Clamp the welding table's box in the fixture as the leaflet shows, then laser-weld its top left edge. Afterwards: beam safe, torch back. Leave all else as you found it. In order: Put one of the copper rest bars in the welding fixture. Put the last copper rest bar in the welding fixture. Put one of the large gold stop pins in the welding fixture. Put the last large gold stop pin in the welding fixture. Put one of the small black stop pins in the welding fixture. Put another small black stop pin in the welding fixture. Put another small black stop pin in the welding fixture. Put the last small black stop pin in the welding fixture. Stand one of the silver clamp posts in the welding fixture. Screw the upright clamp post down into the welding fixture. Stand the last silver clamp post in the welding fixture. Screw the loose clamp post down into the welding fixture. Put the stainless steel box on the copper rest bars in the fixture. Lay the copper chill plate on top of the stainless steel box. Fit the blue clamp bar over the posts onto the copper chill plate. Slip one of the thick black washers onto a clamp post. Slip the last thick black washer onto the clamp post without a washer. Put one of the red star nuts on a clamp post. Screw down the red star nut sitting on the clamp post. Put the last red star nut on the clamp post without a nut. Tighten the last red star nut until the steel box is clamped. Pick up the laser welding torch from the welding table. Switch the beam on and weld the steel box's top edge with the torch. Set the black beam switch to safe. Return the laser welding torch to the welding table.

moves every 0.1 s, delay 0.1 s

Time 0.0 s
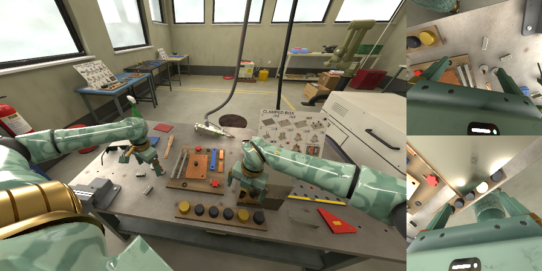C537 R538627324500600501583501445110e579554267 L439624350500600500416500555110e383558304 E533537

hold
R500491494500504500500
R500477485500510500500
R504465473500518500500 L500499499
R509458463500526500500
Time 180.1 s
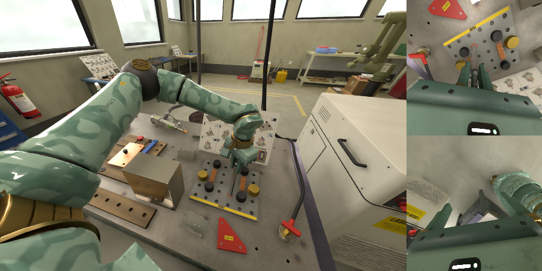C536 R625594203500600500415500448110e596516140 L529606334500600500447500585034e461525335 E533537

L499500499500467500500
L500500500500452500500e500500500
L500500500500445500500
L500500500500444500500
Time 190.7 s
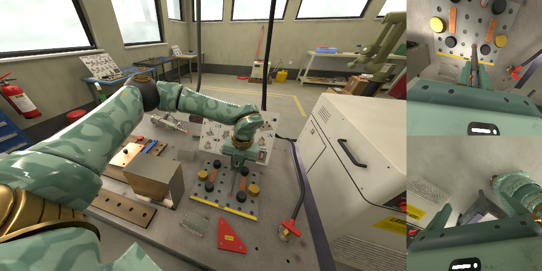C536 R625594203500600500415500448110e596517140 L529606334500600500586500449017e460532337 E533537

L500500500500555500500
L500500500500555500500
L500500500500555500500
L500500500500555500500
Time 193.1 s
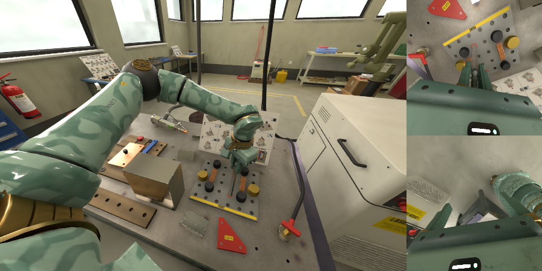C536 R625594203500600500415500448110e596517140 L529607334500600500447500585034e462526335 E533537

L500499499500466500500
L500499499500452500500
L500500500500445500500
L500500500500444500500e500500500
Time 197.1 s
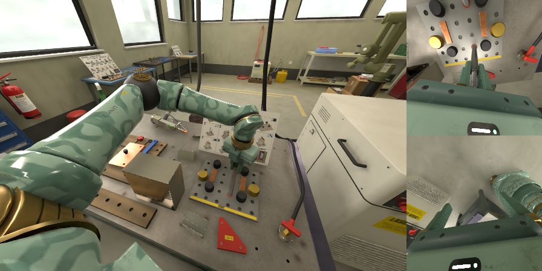C536 R625594203500600500415500448110e596517140 L529607334500600500563500423017e460533337 E533537

hold
hold
L500500500500522500500
L500500500500545500500
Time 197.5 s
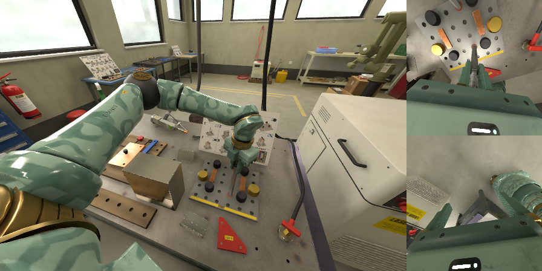C536 R625594203500600500415500448110e596517140 L529607334500600500557500418017e460532337 E533537

L500500500500554500500
L500500500500554500500
L499500500500555500500
L499500500500555500500
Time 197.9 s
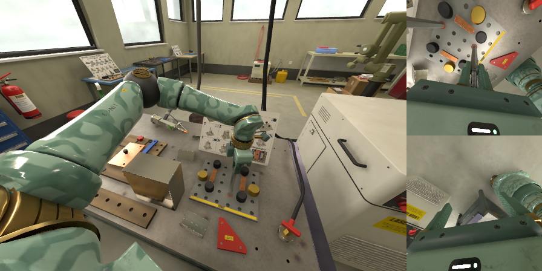C536 R625594203500600500415500448110e596517140 L529607334500600500483500401017e460530337 E533537

L500500500500555500500
L500500500500555500500
L500500500500555500500
L500500500500555500500
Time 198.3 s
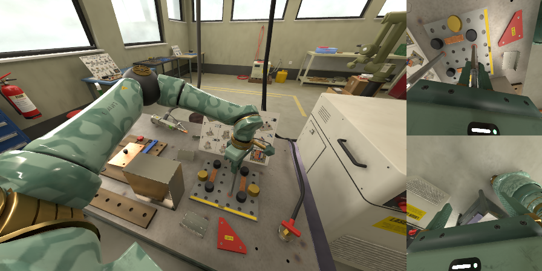C536 R625594203500600500415500448110e596517140 L529607334500600500417500444017e461528336 E533537

L500500500500555500500
L500500500500555500500
L500500500500555500500
L500500500500554500500
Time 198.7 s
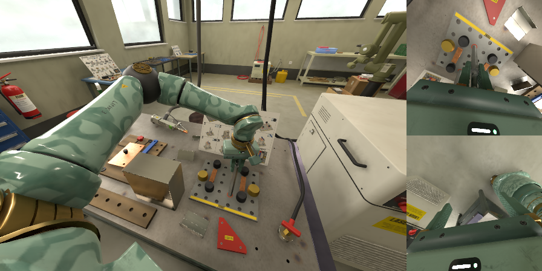C536 R625594203500600500415500448110e596517140 L529607334500600500402500522017e461527336 E533537

L499500500500554500500
L499500500500552500500
L500500500500534500500
L500500500500513500517
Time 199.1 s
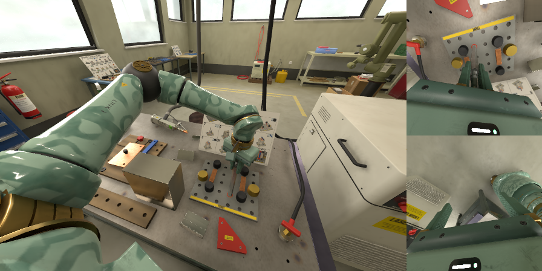C536 R625594203500600500415500448110e596517140 L529607334500600500443500582017e462526335 E533537

L500500500500496500500
L500500500500483500500e502497499
L500499500500466500500
L499499499500452500500
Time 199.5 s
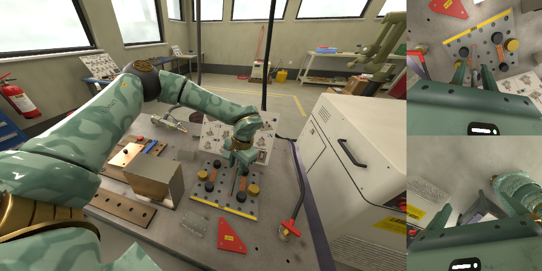C537 R625594203500600500415500448110e596516140 L529607334500600500434500575034e462525335 E533537

L499499499500445500500
L499500500500445500500
L500500500501444500500
L500500500501444500500
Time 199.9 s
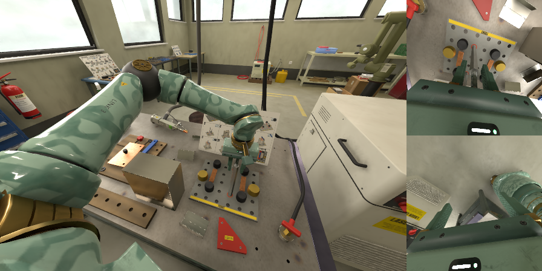C536 R625594203500600500415500448110e596516140 L529607334500600500400500506034e462526335 E533537

L500499499500444500500
L499499500500444499500
L500500500500444499500
L500500500500444500500
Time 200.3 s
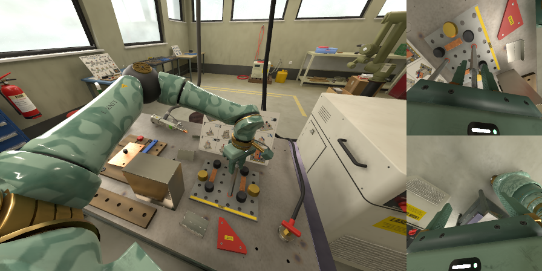C536 R624594203500600500415500448110e596516140 L529607334500600500427500431034e461528336 E533537

L500500500500444500500
L500500500501444500500
L499500499500444500500
L499499499500444500500
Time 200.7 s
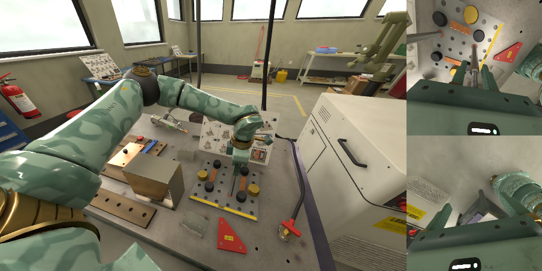C536 R624594203500600500415500448110e596516140 L529607334500600500501500400034e460530337 E533537

L500499500500444500500
L500500500501444500500
L500500500501444500500e500501500
L500500499500444500500
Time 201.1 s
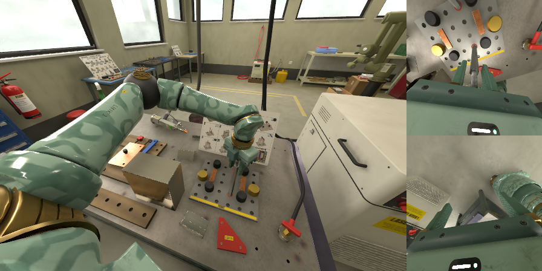C537 R624594203500600500415500448110e596516140 L529607334500600500574500432034e460532337 E533537

L500499500500444500500
L499500500500445500500
L499500500501444500500
L500500499501444500500
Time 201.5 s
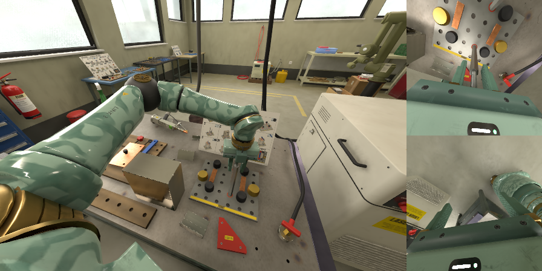C537 R625594203499600500415500448110e596517140 L529607334500600500600500508034e459535338 E533537

L500499499500444500500
L500499500500447500500
L499500500500457500500
L499500500500471500476
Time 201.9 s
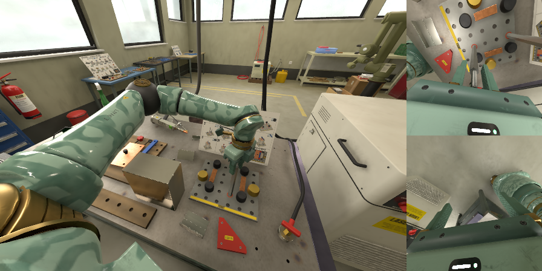C536 R625594203500600500415500448110e596517140 L529607334500600500565500576034e459538338 E533537

L500500499500484500500
L500500500500492500500
hold
hold
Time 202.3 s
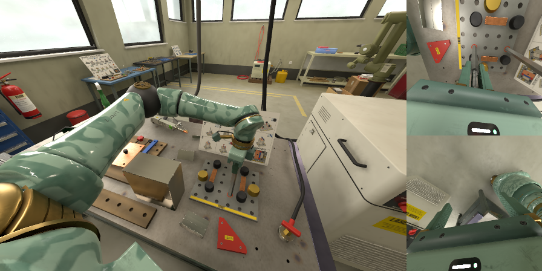C536 R625594203500600500415500448110e596517140 L529607334500600500547500588017e458539338 E533537

L500500500500500500493
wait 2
L500500500500522500500
L500500500500543500500
L500500500500551500500
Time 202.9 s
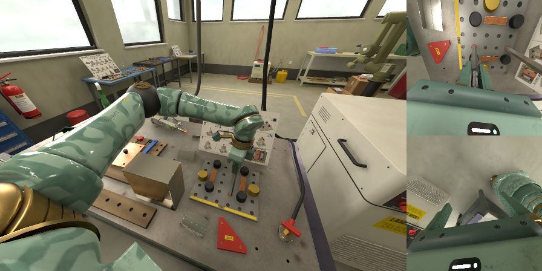C536 R625594203500600500415500448110e596517140 L529607334500600500564500577017e459538338 E533537

L500500500500552500500
L500500500500552500500
L500500500500553500500
L500500500500553500500
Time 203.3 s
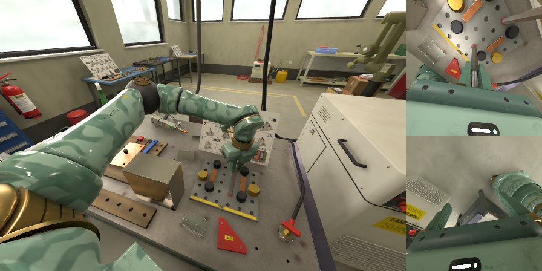C536 R625594203500600500415500448110e596517140 L529607334500600500599500512017e459535338 E533537

L500500500500553500500
L500500500500552500500
L500500500500553500500
L500500500500553500500
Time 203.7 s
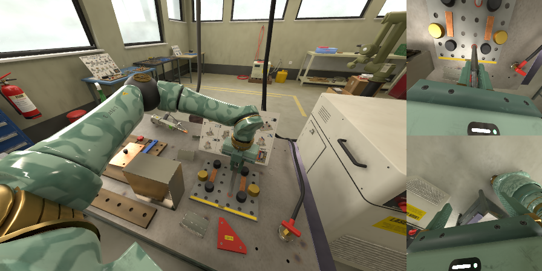C536 R625594203500600500415500448110e596517140 L529607334500600500579500439017e460533337 E533537

L500500500500553500500
L500500500500552500500
L500500500500553500500
L499500500500553500500
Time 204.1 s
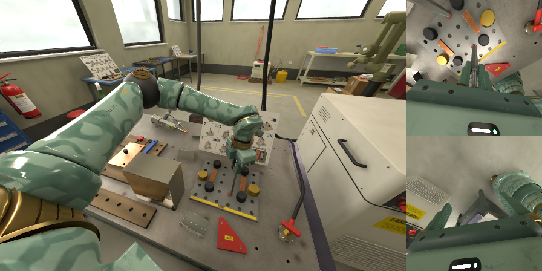C536 R625594203500600500415500448110e596517140 L529607334500600500514500401017e460531337 E533537

L499500500500552500500
L500500500500552501500
L500500500500553501500
L500500500500553500500
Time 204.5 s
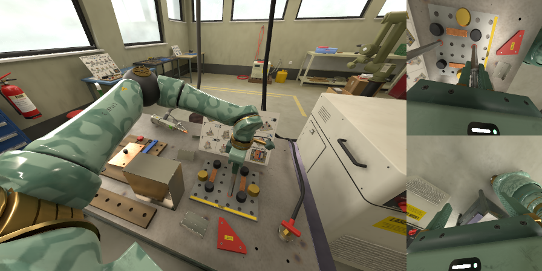C536 R625594203500600500415500448110e596517140 L529607334500600500441500419017e461529336 E533537

L500500500500552500500
L500500500500552500500
L499500500500550500500
L500500500500540500500
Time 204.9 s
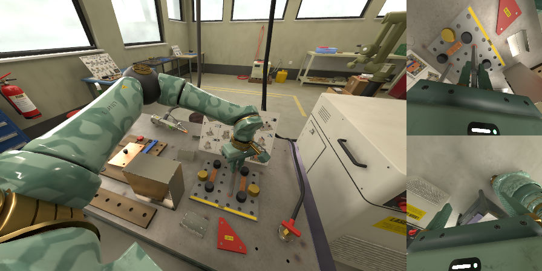C536 R625594203500600500415500448110e596517140 L529607334500600500402500483017e461528336 E533537

L500500500500530500500
L500500500500525500500
L500500500500524500500
L500500500500523500500
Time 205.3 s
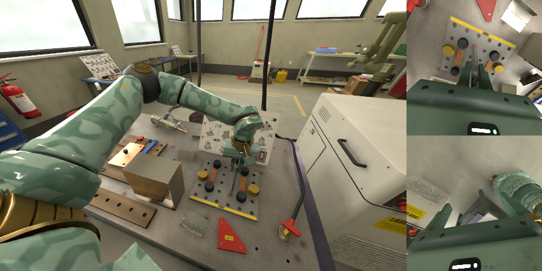C536 R625594203500600500415500448110e596517140 L529607334500600500404500527017e461527336 E533537

L500500500500523500500
L499500500500517500500
L500500500500512500500
L500500500500499500500
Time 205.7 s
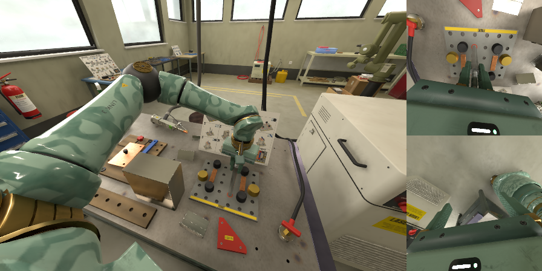C536 R625594203500600500415500448110e596516140 L529607334500600500414500552018e462527336 E533537

hold
hold
hold
hold
L500500499500505500500
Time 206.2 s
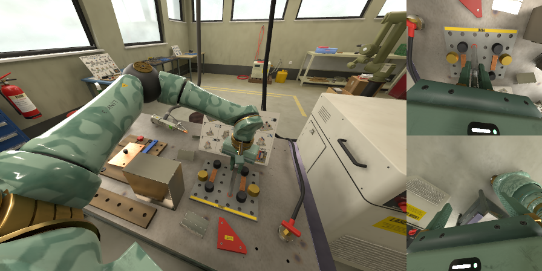C536 R625594203500600500415500448110e596516140 L529607334500600500413500549017e462527336 E533537

L500500499500510500500
L499500500500509500500
L500500500500505500512
L500499500
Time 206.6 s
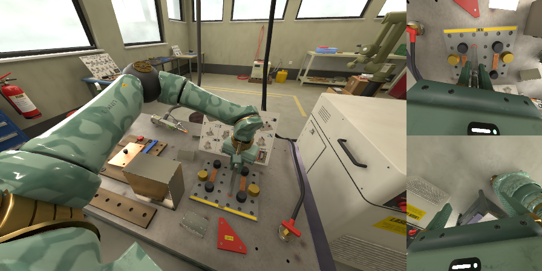C536 R625594203500600500415500448110e596517140 L529607334500600500418500557030e462527336 E533537

hold
hold
hold
L500499500500492500500
L500496500500485500500
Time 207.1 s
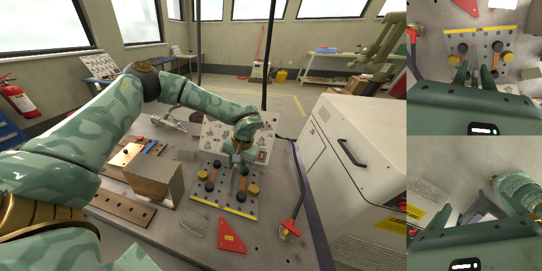C536 R625594203500600500415500448110e596517140 L529607334500600500418500557030e462527336 E533537

L499480500500489500500
L499462500500496500500
L500453500
L499455499500498500540
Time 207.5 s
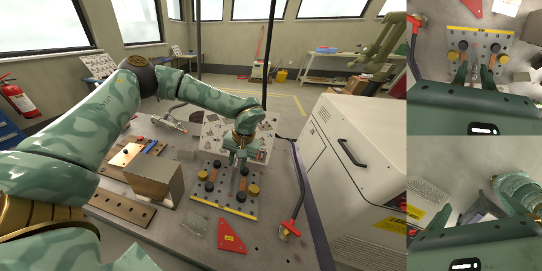C537 R625594203500600500415500448110e596517140 L529597335500600500411501546030e459520334 E533537

L494465500500490500540
L488478502500480500540
L481488504500472500540
L476493504500469500500
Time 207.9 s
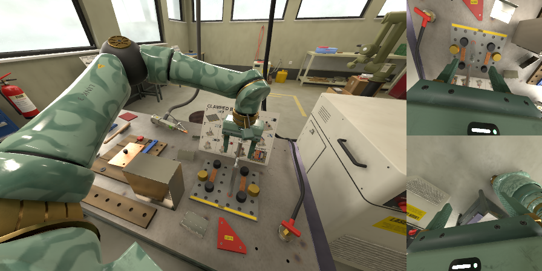C536 R625594203499600500415500448110e596517140 L526584335501600500404501527084e453514333 E533537

L474496504500467500500
L473496505500466500500
L473497505500466500500
L474497504500467501500
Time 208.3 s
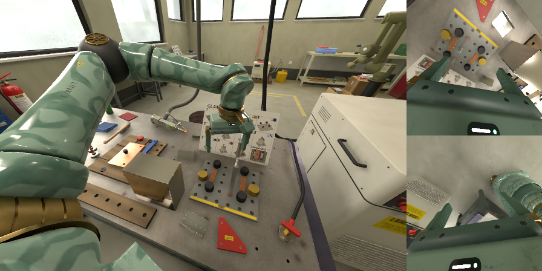C536 R625594203499600500415500448110e596517140 L515582337501600500402501479110e442514333 E533537

L475497503500467501500
L476497503500466500500e477499496
L477497503500467500500
L478497503500467500500
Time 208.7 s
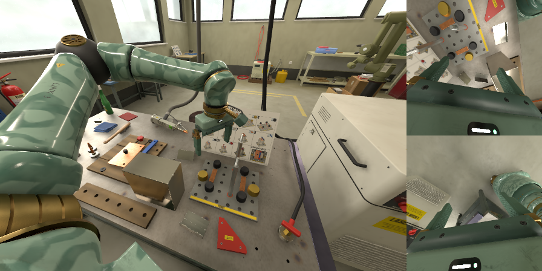C536 R625594203499600500415500448110e596516140 L505581339501600501424501435110e432514331 E533537

L479498503500467500500
L480498503500466500500
L481498502500467500500
L482498502500467500500
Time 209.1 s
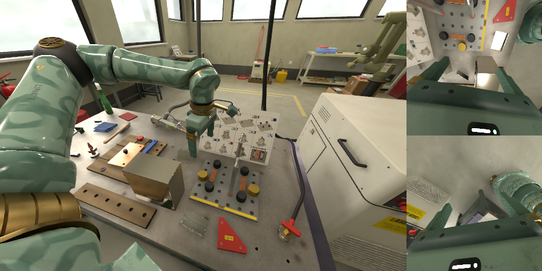C537 R625594203500600500415500448110e596516140 L496580340501600501464501407110e423517330 E533537

L482499501500467501500
L483500501500466501500
L484500501500467500500e485503495
L485499501500467500500e486503495
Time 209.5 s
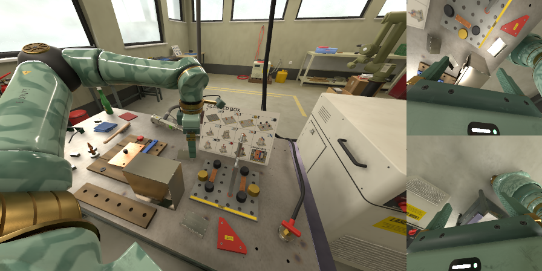C536 R625594203499600500415500448110e596516140 L489580341500600501513501401110e417519328 E533537

L486499501500466500500e486503495
L487500500500466500500
L487501500500467500500
L488501500500467500500
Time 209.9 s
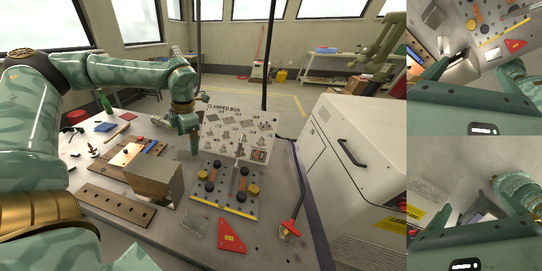C536 R625594203499600500415500448110e596517140 L483580341500600500558500419110e411521326 E533537

L488501499500466500500
L487501499500466500500
L486502499500467501500
L485503499500467501500
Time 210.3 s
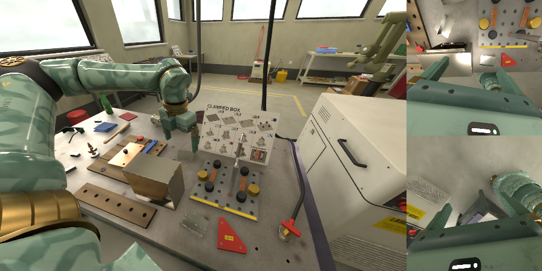C536 R625594203499600500415500448110e596517140 L477580341500600500590500457110e406525325 E533537

L484504498500467500500
L483504497500466500500
L482504497500467500500e486507491
L482505497500467500500e487508491
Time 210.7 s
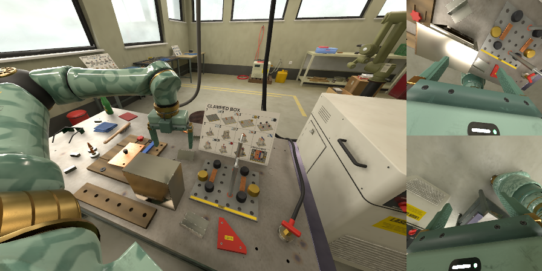C536 R625594203499600500415500448110e596517140 L471582340500600500600500505110e400529321 E533537

L482505497500467500500
L481506497500466501500
L481507497500467501500
L481507497500467500500
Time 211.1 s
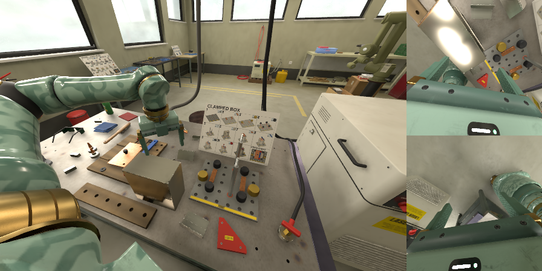C536 R625594203500600500415500448110e596517140 L463585339500600500586500551110e393535317 E533537

L479508496500467500500
L479508496500467500500
L479509496500467501500
L480508496500470501500
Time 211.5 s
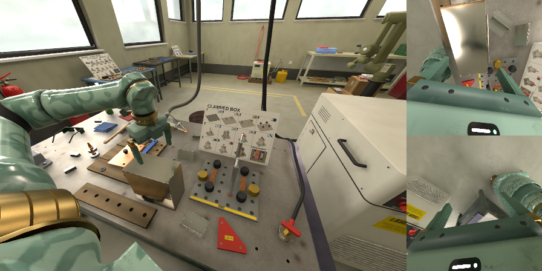C536 R625594203499600500415500448110e596517140 L454588338500600500551500586110e387543311 E533537

L487505497500481500500
hold
hold
hold
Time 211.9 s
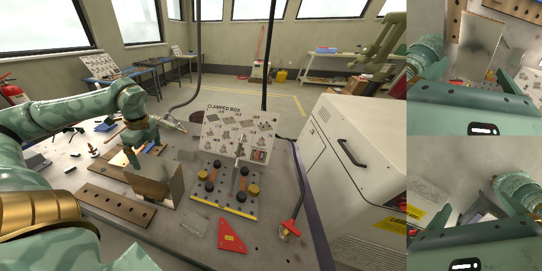C536 R625594203500600500415500448110e596517140 L450590337500600500530500595110e384546308 E533537

L500500500
L499502500
L500513500
L500525500
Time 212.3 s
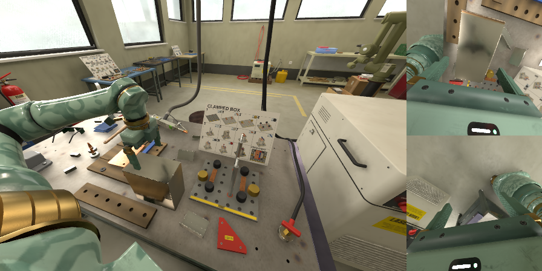C536 R625594203500600500415500448110e596517140 L450591337500600500530500595110e384546308 E533537

L500532500
L500532499
L500529499
L500524499
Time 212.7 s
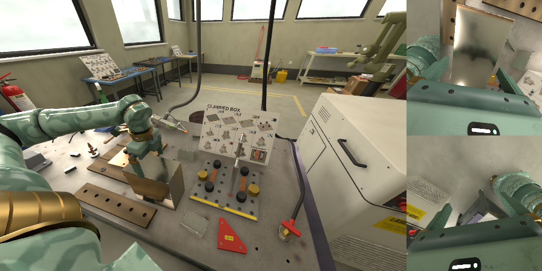C536 R625594203500600500415500448110e596517140 L450604337500600499530501595110e384547308 E533537

L500514500
hold
L500500500
L500499500500500500460
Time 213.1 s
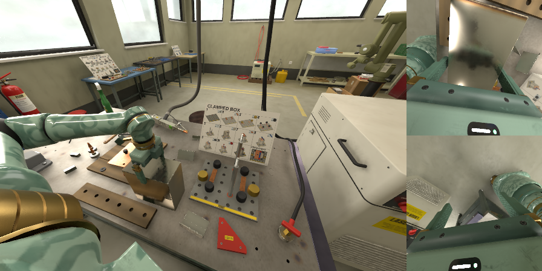C536 R625594203500600500415500448110e596517140 L450610337500600500530500595110e384547308 E533537

L500500500500500500460
L500500499500500500490
L500500500500500500490
L500500500500500500490
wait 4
L500486499
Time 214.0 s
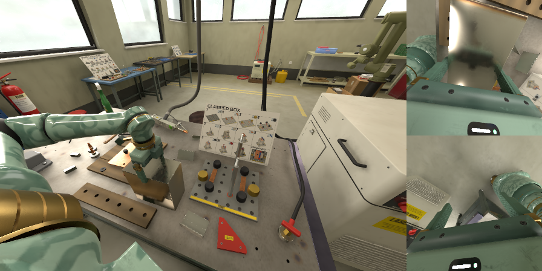C536 R625594203500600500415500448110e596517140 L450610337500600500530500595103e384547308 E533537

L500472500
L501458500
L502450500
L505457503501506499500
